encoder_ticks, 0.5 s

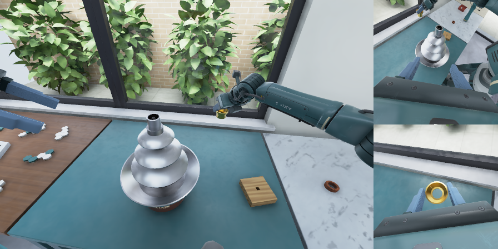R joints 87 19 -87 65 -111 51 26, 704 -54 195, 62 29 -73, 43 -90 2, 54. L joints 19 65 36 121 -59 102 -16, 318 312 374, 36 -69 -63, -89 -46 0, 76. Torso joints 421. Base. Head 8 36. Camera 116 13 524, 80 12 -59, 14 -99 0
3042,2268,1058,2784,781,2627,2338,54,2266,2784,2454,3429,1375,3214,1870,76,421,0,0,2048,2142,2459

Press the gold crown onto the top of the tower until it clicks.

3108,2339,1113,3009,877,2719,2290,44,2266,2784,2455,3429,1374,3214,1870,76,421,0,0,2048,2142,2458
